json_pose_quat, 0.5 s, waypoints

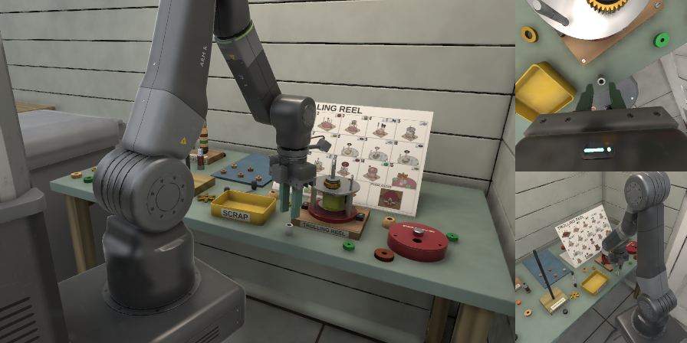R 395 -43 65, 0 0 -100, -23 -97 0, 29. Base. Camera -208 -483 417, 70 63 -33, 67 -74 2
{"arm": {"position": [0.395, -0.043, 0.065], "rotation": [0.000, 0.993, -0.116, 0.001], "gripper": 0.029}, "base": [0.000, 0.000, 0.000]}

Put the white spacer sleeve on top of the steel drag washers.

{"arm": {"position": [0.395, -0.043, 0.026], "rotation": [0.001, 0.993, -0.115, 0.002]}}
